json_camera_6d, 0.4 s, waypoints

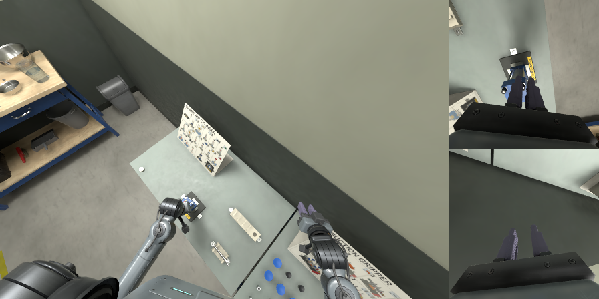R 343 246 634, 18 -30 94, -97 -23 12, 30. L -204 315 761, 0 44 90, -94 31 -15, 13. Base. Head 15 64. Camera 992, 0 -44 -90
{"right": {"position": [0.343, 0.246, 0.634], "rotation": [-0.177, 0.926, 0.334, -0.967, -0.227, 0.117], "gripper": 0.030}, "left": {"position": [-0.204, 0.315, 0.761], "rotation": [0.341, 0.846, -0.410, -0.940, 0.306, -0.151], "gripper": 0.013}, "base": [0.000, 0.000, 0.000], "head": [0.262, 1.117]}

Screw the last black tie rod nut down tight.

{"right": {"position": [0.343, 0.246, 0.634], "rotation": [-0.177, 0.926, 0.335, -0.967, -0.227, 0.117], "gripper": 0.030}, "left": {"position": [-0.197, 0.307, 0.765], "rotation": [0.964, 0.241, -0.116, -0.267, 0.865, -0.424], "gripper": 0.013}, "base": [0.000, 0.000, 0.000], "head": [0.264, 1.117]}
